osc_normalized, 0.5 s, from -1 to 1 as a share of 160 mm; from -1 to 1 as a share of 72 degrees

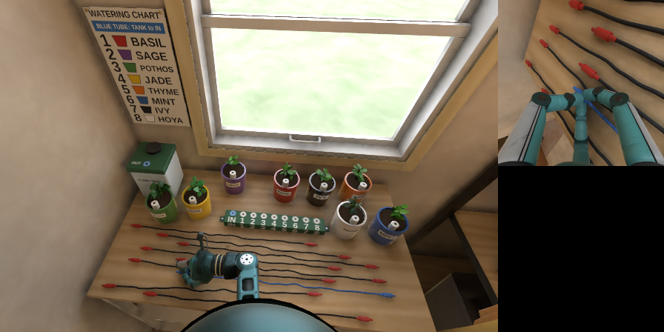R 352 250 18, 1 70 -72, 1 -72 -70, 2, tips 0 -5 144, 10 6 149, -10 6 150. Base. Head 6 48. Camera 106 5 853, 66 8 -75, 11 -99 0

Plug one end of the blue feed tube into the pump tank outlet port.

[0.045, -0.004, 0.265, -0.007, -0.034, 0.026, 0.68, 0.000, 0.000, 0.000, 0.000, 0.000, 0.000, 0.000, 0.000, 0.000, 0.000, 0.000, 0.001, 0.000, 0.000]
